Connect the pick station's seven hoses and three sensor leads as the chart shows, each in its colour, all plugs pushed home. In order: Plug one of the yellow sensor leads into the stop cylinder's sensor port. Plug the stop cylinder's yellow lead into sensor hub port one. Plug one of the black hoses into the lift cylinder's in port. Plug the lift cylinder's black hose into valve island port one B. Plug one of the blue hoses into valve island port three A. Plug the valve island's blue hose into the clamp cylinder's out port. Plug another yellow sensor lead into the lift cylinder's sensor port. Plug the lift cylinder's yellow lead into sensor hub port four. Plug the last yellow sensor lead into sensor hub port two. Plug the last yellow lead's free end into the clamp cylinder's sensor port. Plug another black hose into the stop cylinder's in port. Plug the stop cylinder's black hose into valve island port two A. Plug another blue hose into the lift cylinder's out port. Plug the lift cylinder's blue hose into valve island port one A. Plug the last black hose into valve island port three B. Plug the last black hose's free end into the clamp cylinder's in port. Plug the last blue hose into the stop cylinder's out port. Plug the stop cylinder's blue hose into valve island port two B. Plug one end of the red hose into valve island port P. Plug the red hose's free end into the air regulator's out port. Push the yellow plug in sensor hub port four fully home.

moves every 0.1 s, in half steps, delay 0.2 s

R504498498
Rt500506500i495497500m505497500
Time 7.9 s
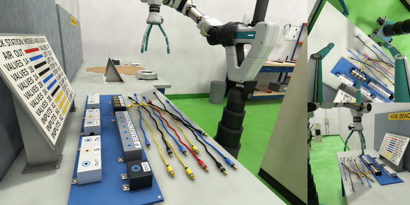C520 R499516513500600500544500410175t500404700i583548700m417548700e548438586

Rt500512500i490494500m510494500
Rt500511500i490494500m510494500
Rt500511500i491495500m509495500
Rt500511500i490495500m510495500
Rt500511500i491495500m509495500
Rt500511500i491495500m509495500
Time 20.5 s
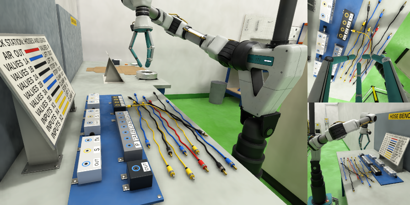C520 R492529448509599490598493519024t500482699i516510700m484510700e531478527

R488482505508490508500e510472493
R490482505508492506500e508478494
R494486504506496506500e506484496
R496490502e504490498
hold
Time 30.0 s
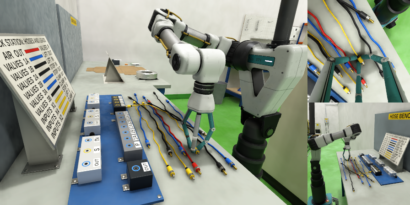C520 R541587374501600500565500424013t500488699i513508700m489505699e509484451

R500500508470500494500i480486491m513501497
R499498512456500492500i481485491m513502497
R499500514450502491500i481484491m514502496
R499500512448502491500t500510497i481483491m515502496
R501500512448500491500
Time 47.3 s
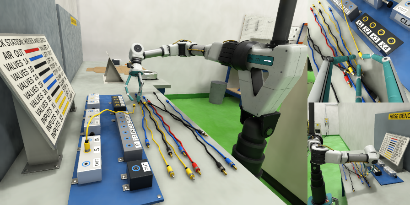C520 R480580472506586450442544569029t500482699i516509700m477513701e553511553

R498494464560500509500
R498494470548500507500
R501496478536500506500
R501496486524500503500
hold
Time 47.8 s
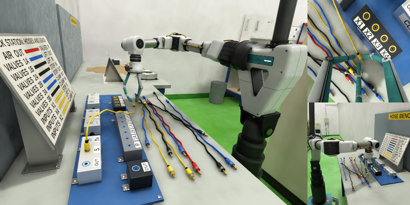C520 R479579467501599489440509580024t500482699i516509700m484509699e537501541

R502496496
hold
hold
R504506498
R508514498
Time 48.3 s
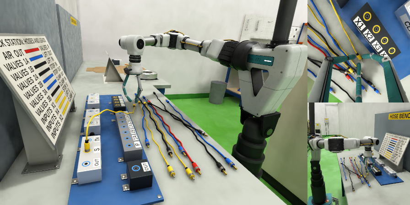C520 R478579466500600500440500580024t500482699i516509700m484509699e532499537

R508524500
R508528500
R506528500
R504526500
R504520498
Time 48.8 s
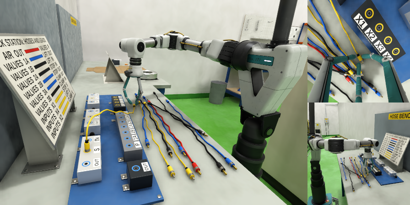C520 R479583466500600500440500580024t500482699i516509700m484509699e532500537

R504514498
R504508498
hold
hold
Rt500502500i497499500m502499500
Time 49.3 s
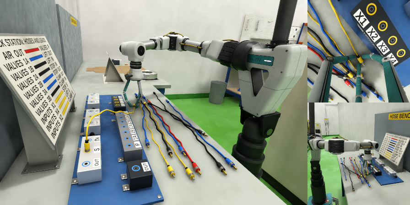C520 R479587466500600500440500580024t500482699i516509699m484509699e532501537

Rt500504500i495498500m504498500
Rt500504500
Rt500504500i496498500m504498500
Rt500504500i500501500m499500500
Rt500501500i498499500m501499500
Rt500505498i490495497m509495497
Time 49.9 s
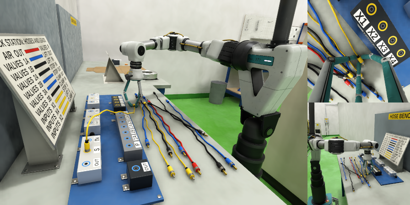C520 R479587466500600500440500580017t500486699i514508700m486508700e532502537

Rt500511495i482490493m517491493
R502500498504500500500t500515494i477487490m520490491
R504500496514500501500i477486490m515496494
R504498492526500503500t500511496i479486491m513500497
R503496490536500504500i480485491m513502497e455468444
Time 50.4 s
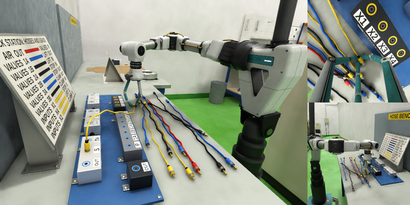C520 R479587466500600500440500580008t500491697i513508699m493501696e532502537

R503496488540500506500
R503496488542500506500i480484490m514502496
R503496488542500506500
R505494488540500504500i480483490m514503496
R505494488538500504500
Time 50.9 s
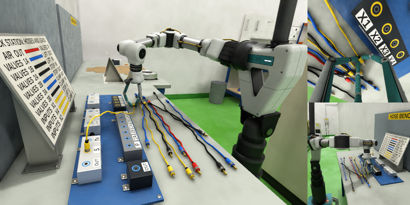C520 R479587466497598521441481578007t500492697i513508699m493501697e524496526

R504488492528500504500
R502480496t500511496i476488491m514493494
R502462502496500500500
R502448506480500499500
R502440508468500496500
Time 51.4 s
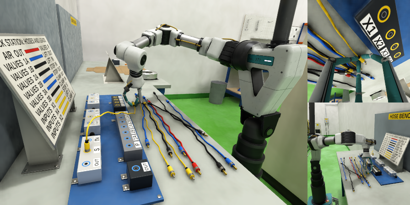C520 R479585466495590543441463572007t500493697i515507700m494502697e516492513

R502442508466500496500
R502458504474500497500
hold
R502488498
hold
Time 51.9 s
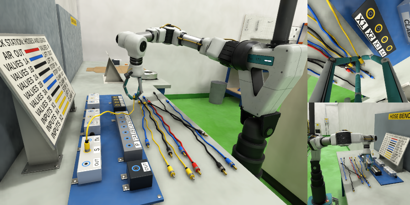C520 R479576467497596527441477577007t500493697i512510700m493500696e523492524

hold
hold
R500472496492502500500e510492509
R496442492486504497500
R491402487474506497500
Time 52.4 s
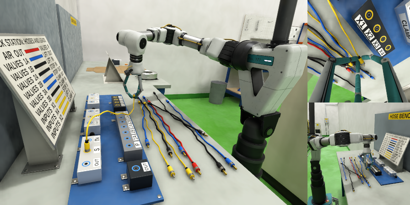C520 R479574466497597524441479578007t500493697i512510700m493500696e524492526

R487374485466506496500
R483358481458508496500i479485490
R481354481450510495500e530492532
R477368477440512497500e536502540
R475388475432514496500
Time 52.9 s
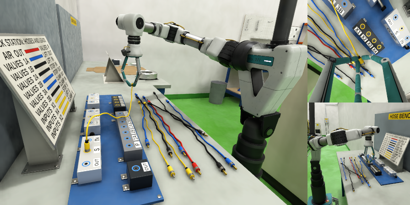C520 R477554462500600504444496583007t500493697i512510700m493500696e529489530

R473408473426514498500
R474426471424514498500
R474450469422514502500
R476474469422516502500
R478496469422516504500
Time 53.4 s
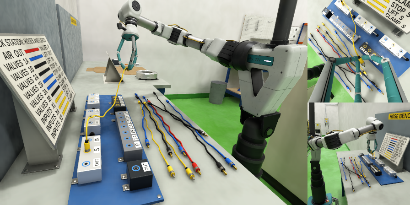C520 R471533454500591458451537579007t500493697i512510700m493500696e536492539

R478516467424516506500
R478556465432514506500
R478596465444514507500
R480632467458510506500
R484646471470508504500i480484490m515496494e514544509
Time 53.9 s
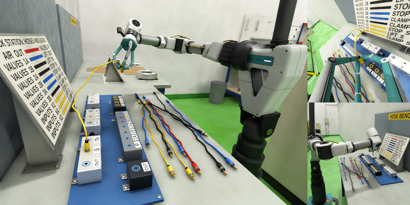C520 R465534445491558419456570556007t500493697i512510700m493500696e546506549

R491636479480506503500e500532500
R495618488488504501500
R500590492
R502566496
R504538496
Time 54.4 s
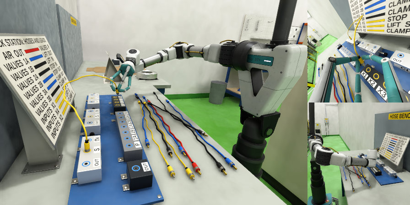C520 R462560440486543411457579544007t500493697i512509700m493500696e549515551

R504518498500502502500
hold
hold
hold
hold
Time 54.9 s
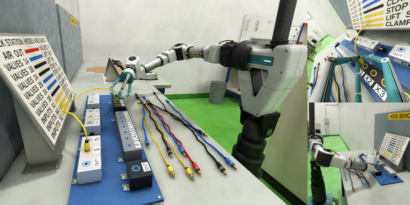C520 R462567440485542410457579544007t500493697i512509700m493500696e548517550

hold
R502500496
R500504492
R501508490
R500508492500498500500
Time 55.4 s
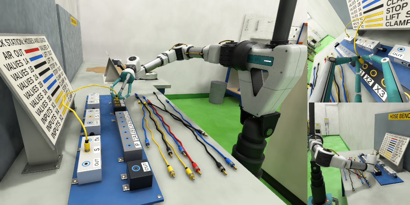C520 R462567439485542410457579544007t500493697i512509700m493500696e548517550

R502506494
hold
hold
hold
R504498498
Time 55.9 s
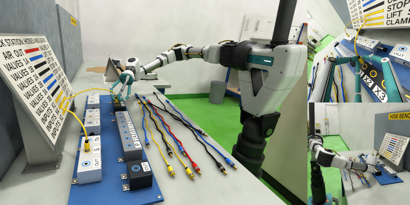C520 R461569438486542410456579543007t500493697i512509700m493500696e547518550

R504500496500502500500
R504502496
R504504496
R504502496
R504502496
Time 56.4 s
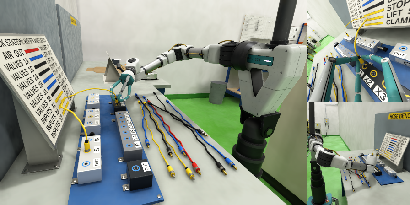C520 R462569438485542410457579544007t500493697i512509700m493500696e547518550

R504502500
R504502504
R504502508
R504504508
R504504506500500500500i478486491m514497495
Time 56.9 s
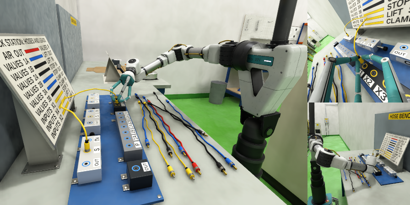C520 R462570438485542410457579544007t500492697i513508700m493500696e547518550

hold
hold
R502502502t500513495i478488490
hold
hold
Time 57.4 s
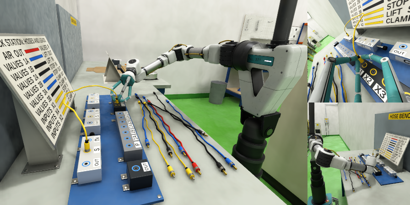C520 R462570439485541410457579543007t500492697i513507700m494500696e548518550

R502500504510500499500
R502498508518500497500t500515494i475487489m516496494
R501498510526500495500t500516494i474487489
R501498512528500496500m516495494
R501500510522500497500t500515494
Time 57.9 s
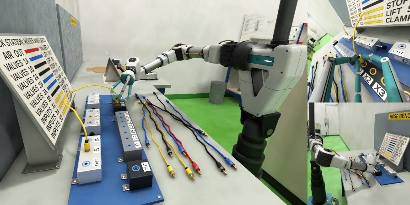C520 R462570439486546412457577547007t500492697i513508700m494500696e548518550

hold
R502504504508500498500
Rm517495492
hold
R502506500
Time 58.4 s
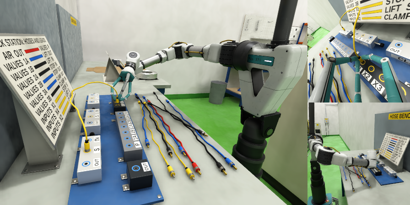C520 R462570441486555417458572555006t500492697i512508700m494499696e546515549

hold
Rt500517493i472485487m519493491
R502508502t500519493i471484486m521492490
R504512502i470484486
R504514504m522493490
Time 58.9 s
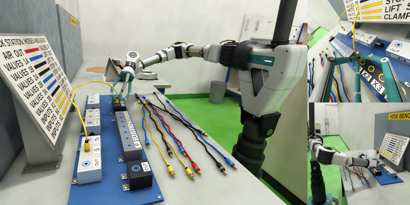C520 R462570441487555418458572555006t500492697i512508700m494498696e546515549

R504516504
R504518504
R504520504
hold
hold
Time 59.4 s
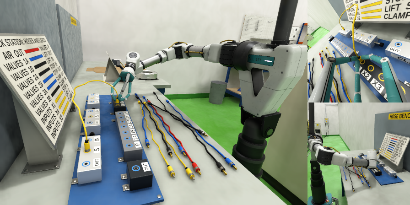C520 R462570441487555418458572555006t500491697i512508700m494497696e546515549

hold
hold
hold
R502512500t500520492i469485485m522493489
R502514500t500521492m523493489
Ri468485485
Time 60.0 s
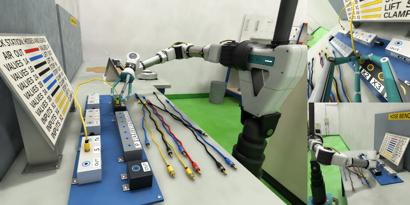C520 R462571442487555418458572555007t500491697i512507700m494497696e546515549

R502516502
hold
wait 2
R502506502t500518493i474489489m518494492
R502496502t500507498i490496497m507498498
R504494504t500499500i501500500m499500500
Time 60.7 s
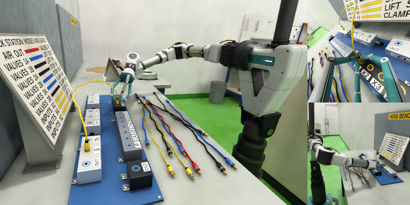C520 R462572442487555417458572555007t500491697i512507700m494497696e546516549

R504492506t500499500i501501500m499501500
R505486514t500499500i501501500m498501500
R507476522t500499500i502501500m498501500
R508466530t500495500i504502500m495504500
R510454537502498500500t500496501i501501500m495507502
